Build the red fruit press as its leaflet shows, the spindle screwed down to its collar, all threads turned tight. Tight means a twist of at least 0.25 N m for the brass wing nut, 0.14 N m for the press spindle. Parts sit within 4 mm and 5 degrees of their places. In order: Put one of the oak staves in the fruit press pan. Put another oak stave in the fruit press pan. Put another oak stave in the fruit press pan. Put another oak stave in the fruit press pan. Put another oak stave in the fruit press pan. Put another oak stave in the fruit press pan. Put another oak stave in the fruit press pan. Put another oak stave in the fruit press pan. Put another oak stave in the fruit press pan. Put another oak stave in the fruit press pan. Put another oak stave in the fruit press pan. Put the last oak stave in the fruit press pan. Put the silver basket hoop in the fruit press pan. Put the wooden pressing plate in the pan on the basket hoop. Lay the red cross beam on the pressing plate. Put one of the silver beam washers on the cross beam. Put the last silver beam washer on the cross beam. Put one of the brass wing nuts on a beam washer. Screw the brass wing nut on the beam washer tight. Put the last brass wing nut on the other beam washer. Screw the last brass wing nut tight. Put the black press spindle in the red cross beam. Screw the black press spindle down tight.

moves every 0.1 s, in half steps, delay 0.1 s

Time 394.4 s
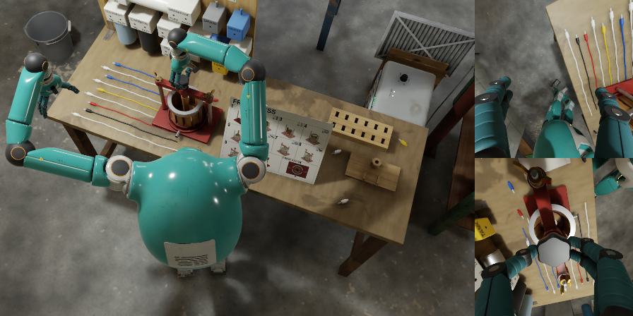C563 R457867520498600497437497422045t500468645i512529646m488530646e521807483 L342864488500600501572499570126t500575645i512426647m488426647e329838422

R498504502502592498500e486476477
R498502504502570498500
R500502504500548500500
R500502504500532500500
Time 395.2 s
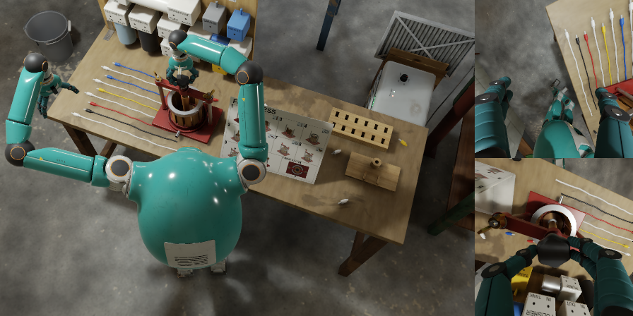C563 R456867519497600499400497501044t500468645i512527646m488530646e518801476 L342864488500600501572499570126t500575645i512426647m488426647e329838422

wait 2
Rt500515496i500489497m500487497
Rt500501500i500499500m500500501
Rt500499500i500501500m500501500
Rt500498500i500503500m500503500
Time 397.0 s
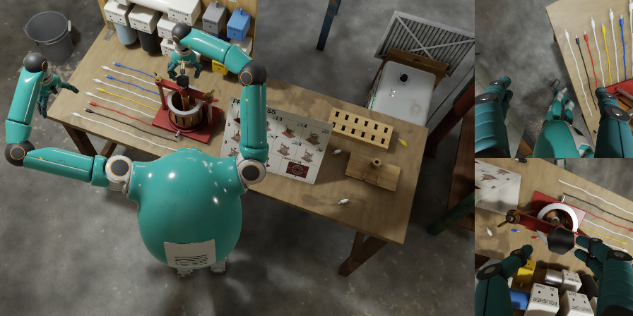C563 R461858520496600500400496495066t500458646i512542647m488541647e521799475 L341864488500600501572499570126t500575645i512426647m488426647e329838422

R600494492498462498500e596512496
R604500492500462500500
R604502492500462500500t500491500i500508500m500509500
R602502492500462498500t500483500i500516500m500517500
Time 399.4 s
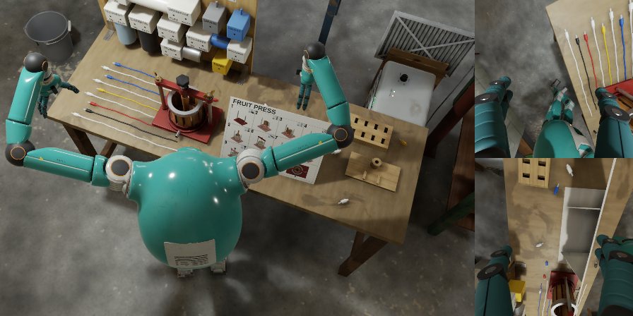C563 R576864505500600500480500402126t500425645i512574647m488574646e597835440 L342864488500600501572499570126t500575645i512426647m488426647e329838422

hold
hold
hold
hold
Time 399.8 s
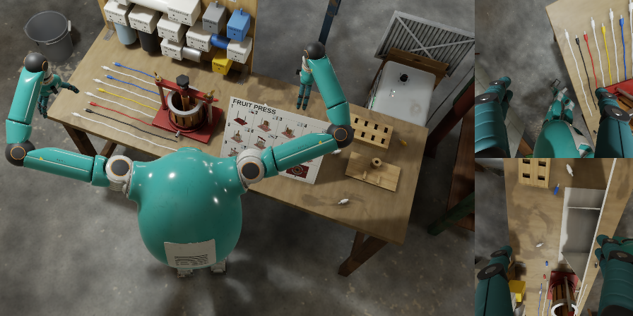C563 R576864505500600500480500402126t500425645i512574647m488574646e597835440 L342864488500600501572499570126t500575645i512426647m488426647e329838422

hold
hold
hold
hold
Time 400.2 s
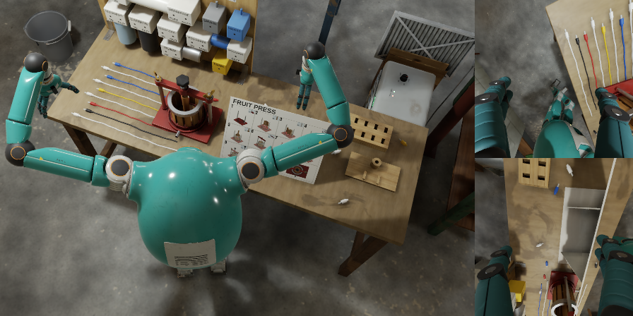C563 R576864505500600500480500402126t500425645i512574647m488574646e597835440 L342864488500600501572499570126t500575645i512426647m488426647e329838422

done
